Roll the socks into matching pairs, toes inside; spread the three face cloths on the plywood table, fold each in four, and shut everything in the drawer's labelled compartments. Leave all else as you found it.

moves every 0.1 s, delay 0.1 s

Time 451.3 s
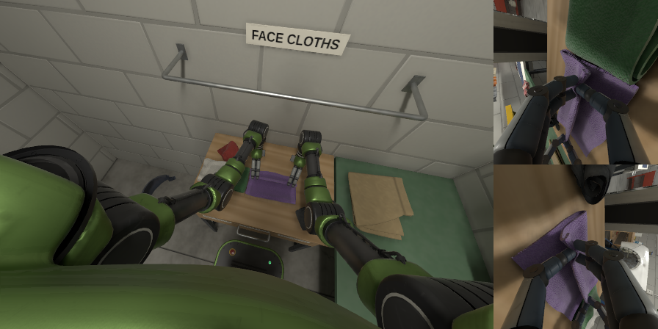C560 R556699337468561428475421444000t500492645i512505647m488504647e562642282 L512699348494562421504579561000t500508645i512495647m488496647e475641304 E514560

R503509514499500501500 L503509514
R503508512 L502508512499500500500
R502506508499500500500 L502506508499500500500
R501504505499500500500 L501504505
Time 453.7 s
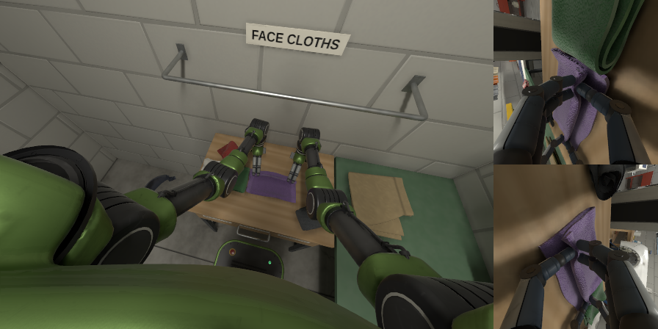C560 R557703343468561427475420445007t500487644i512512646m488511646e563636290 L513703353494560421504580560007t500513645i512489646m488489646e478635312 E514560

R498494495504500498500t500494500i500507500m500507500 L499495494505500499500t500507500i500493500m500493500
R498495496504501499500t500499500i500501500m500502500 L499495496504500500500t500501500i500498500m500498500
R499496497505501499500m500499500 L500496497504499500500m500501500
R499497498505500498500 L500497498505499500500
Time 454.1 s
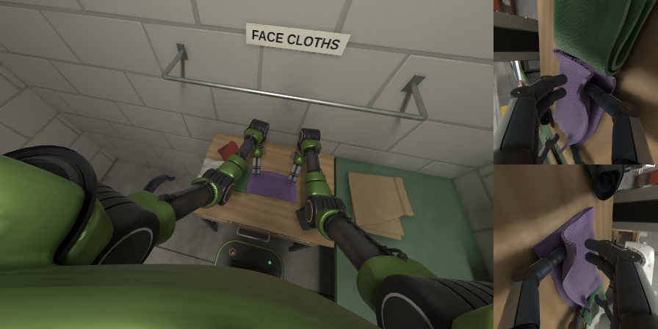C560 R557701342469565430473424441026t500478645i512521646m488521646e562640285 L513701352494565424505576565026t500522645i512479646m488479646e476639307 E514560

R500497499505500498500 L501498498505500500500
R500498500505500497500 L501498499506500499500
R501498502506501497500 L502498501507500499500
R501499504506501497500 L503498504507500499500
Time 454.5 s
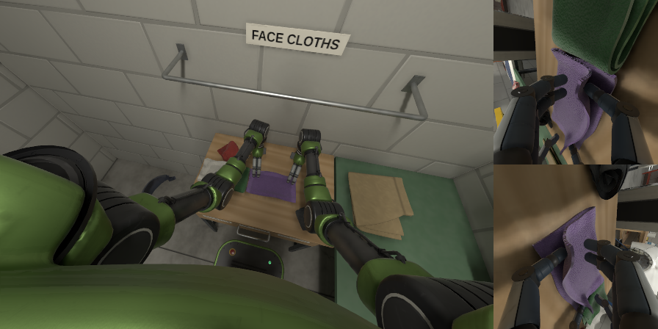C560 R557701342471570435471428437025t500479645i512520646m488520647e561642282 L513701352495569428505572569024t500521645i512480646m488480646e475641304 E514560

R502499506507502497500 L504499506507500500500
R504499508507502497500 L505499508507500500500
R505499510507502497500 L505499510507500500500
R505499511506501497500 L506499511507500499500
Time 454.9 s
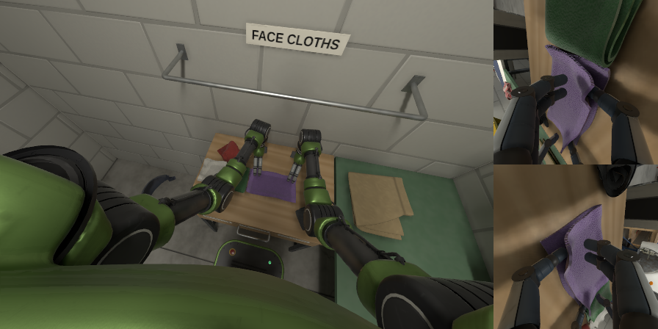C560 R558701345472576441468434432025t500479645i512520646m488520647e561644280 L515701354495575434505566575024t500521645i512480646m488480646e475642302 E514560

R504499511506501497500 L506499511507500499500
R503499510505501498500 L505499509506500499500
R503499507504501498500 L503499507504500500500
R502499504
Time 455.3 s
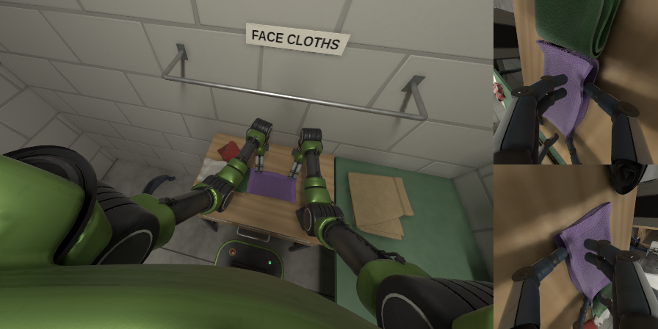C560 R559701348473580446465439429025t500479645i512520646m488520647e561643280 L517701358496579439506561579024t500521645i512480646m488480646e475642302 E514560

hold
L500500499501500500500
L500499499
hold
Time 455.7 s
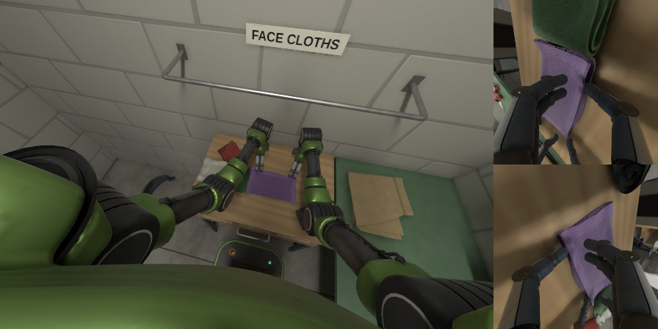C560 R560701350474581447464441428025t500479645i512520646m488520647e561643280 L517701359496581441505559580024t500521645i512480646m488480646e476642303 E514560

L500499499
R500498499t500494500i500506500m500506500 L501498499t500503500i500497500m500497500
R501495500 L503495499
R503491500 L505491499
R506487499501502500500 L508488498500498501500
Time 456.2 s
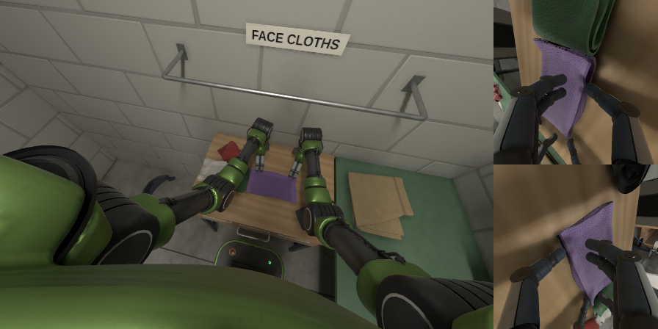C560 R560701350474581447464441428029t500476645i512522646m488522647e561643280 L517701359496581441505559581027t500522646i512479646m488479646e476642302 E514560

R510485495501505501500 L511487497500494503500
R515484489501510502500 L512488495500489506500
R519485482501514502500 L513489493500485509500
R523485477502517502500 L514491491500483510500
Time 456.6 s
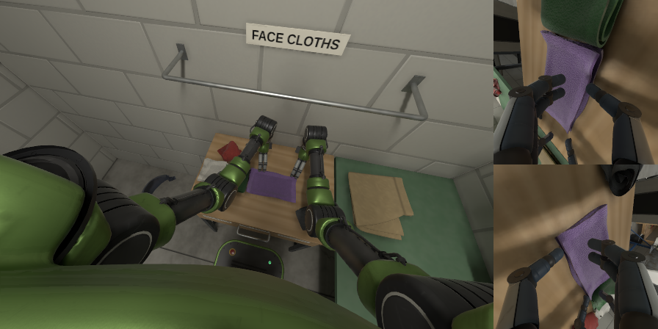C560 R563696349471581449461442429036t500473645i512526646m488526647e563644278 L521697358497581441499559581030t500524646i512477646m488477646e478641303 E514560

R525485474502517502500 L515493489501482511500
R525486473502517502500 L516494487503482511500
R524487472502517503500 L517495486504483510500
R524488470502517503500 L518495484505483510500
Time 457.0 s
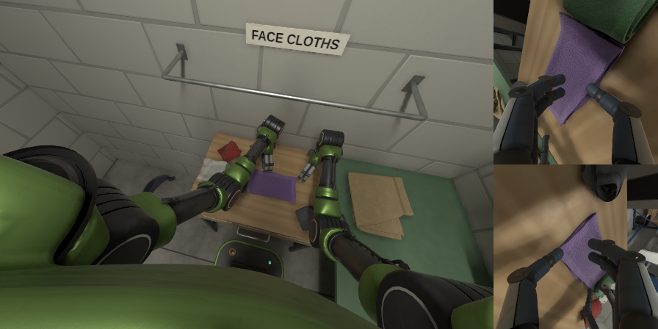C560 R570691341460581458449442436036t500473645i512526646m488526647e566648270 L526694355499581441476557579030t500524646i512477646m488477646e481640303 E514560

R524489470501516502500 L519497483506483510500
R524489470501516502500 L520498482507483510500
R524489471502516502500 L522499482508483510500
R524489472502516502500 L523500481509484509500
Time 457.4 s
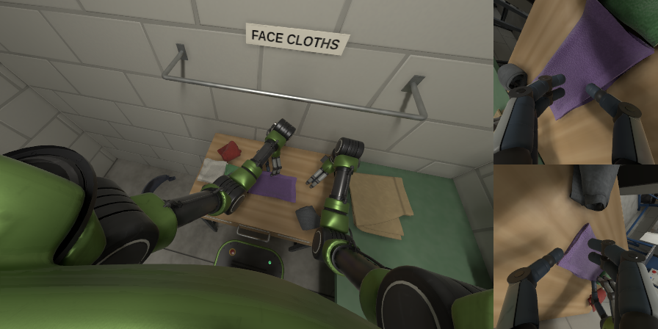C560 R578688332450581469439442446036t500473645i512526646m488526647e567652260 L532693350501585447454547575030t500524646i512477646m488477646e485640300 E514560

R524490473502515502500 L524500481509484509500
R523490474502515502500 L524501481510484509500
R522490475501515502500 L525502482511484508500
R521490476501515502500 L524504482512485507500
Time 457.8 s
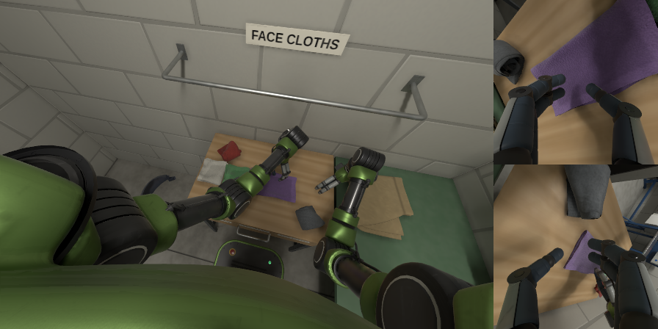C560 R586684324443580481432442456036t500473645i512526646m488526647e568654253 L540694345500590456436534569030t500524646i512477646m488477646e489640296 E514560

R519491477502515501500 L524505483513486507500
R518491478502515501500 L523507483514486507500
R516492479502515501500 L522508484515486506500
R514492481502514502500 L520508485515487506500
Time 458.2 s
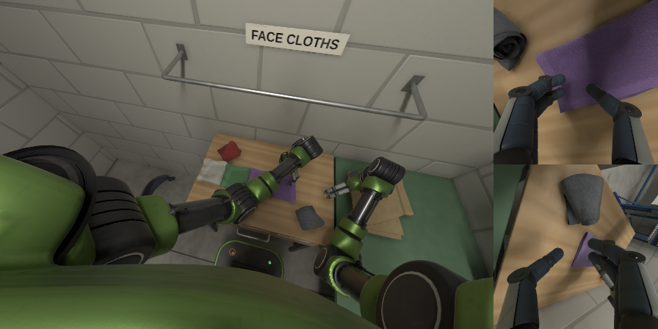C560 R592682317440579492427441466036t500473645i512526646m488526647e568655247 L548695340499595468424520562030t500524646i512477646m488477646e494639292 E514560

R512493483502514502500 L519509487516488505500
R511494484502514501500 L517509488516488504500
R510495486502513501500 L515510489516489504500
R508496487501512501500 L513510491515489503500
